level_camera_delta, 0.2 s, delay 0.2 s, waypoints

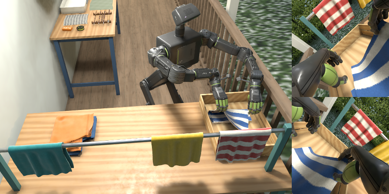R 447 1167 1204, 6 96 -28, 23 -28 -93, 41, tips 16 18 124, 21 74 125, 4 74 125, -13 74 122, -28 77 109. L 620 1179 1189, -5 97 -22, 15 23 96, 43, tips 15 -19 124, 21 -76 125, 4 -77 125, -12 -78 122, -28 -80 109. Base. Camera 2119, -2 66 75, 100 3 0

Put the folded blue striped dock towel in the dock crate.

R500502492500500500487t500506500i500492500m500492500r500490500l500492500 L490520470509506501502t500502500i500499500m500501500r500499500l500500500 B500500500
